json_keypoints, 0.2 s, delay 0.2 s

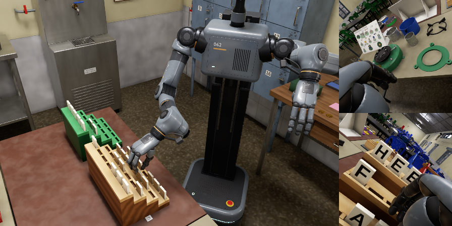R 674 -235 136, 21 -16 -96, 77 -59 27, 17, tips 16 30 123, 25 64 125, 6 63 125, -13 40 66. L 519 277 380, 0 0 -100, -100 0 0, 96, tips 17 13 122, 29 -106 123, 6 -107 125, -18 -107 121. Camera 1431 130 954, -79 -26 -56, -32 95 1
{"right": {"points": [648.8, -216.5, 251.6, 660.3, -224.7, 131.0, 688.6, -246.3, 140.8], "thumb": [16.2, 29.8, 123.2], "index": [25.0, 63.8, 124.5], "middle": [5.6, 62.9, 124.8], "ring": [-13.1, 40.2, 66.5]}, "left": {"points": [518.9, 277.1, 499.7, 460.9, 277.1, 379.7, 576.9, 277.1, 379.6], "thumb": [16.8, 12.6, 122.0], "index": [29.1, -106.0, 123.5], "middle": [5.6, -106.9, 124.6], "ring": [-18.0, -107.0, 121.0]}}

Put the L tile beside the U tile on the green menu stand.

{"right": {"points": [649.5, -216.9, 241.7, 661.3, -225.2, 121.2, 689.0, -246.4, 130.8], "thumb": [16.8, 30.7, 123.2], "index": [24.8, 62.8, 124.5], "middle": [5.6, 61.3, 124.8], "ring": [-13.3, 39.9, 66.3]}}
